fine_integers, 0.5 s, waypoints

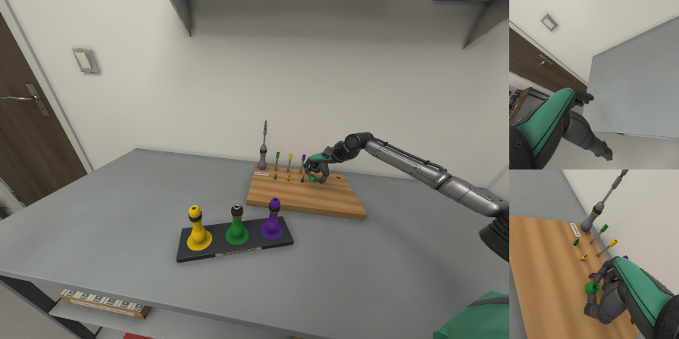R 582 -453 75, 1 0 -100, 99 15 1, 11, tips 17 28 107, 18 64 108, 6 44 66, -10 40 58, -21 40 53. L 507 329 287, 0 0 -100, -100 0 0, 96, tips 15 12 123, 21 -106 124, 4 -106 125, -13 -107 122, -28 -104 102. Base. Head -20 23. Camera 153 -32 436, 80 -32 -51, -35 -94 5
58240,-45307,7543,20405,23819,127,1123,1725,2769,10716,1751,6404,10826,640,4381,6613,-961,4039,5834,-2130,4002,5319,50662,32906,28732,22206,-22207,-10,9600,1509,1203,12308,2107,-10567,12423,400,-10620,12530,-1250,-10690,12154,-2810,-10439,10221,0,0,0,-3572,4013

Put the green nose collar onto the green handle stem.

54324,-33484,11647,19486,24626,251,0,1730,3354,10461,1958,5606,10477,641,4483,6238,-1060,4198,5608,-2129,4102,5119,50678,32917,28736,22210,-22212,1,9600,1509,1203,12308,2107,-10567,12423,400,-10620,12530,-1250,-10690,12154,-2810,-10439,10221,-9,1,0,-3566,4017
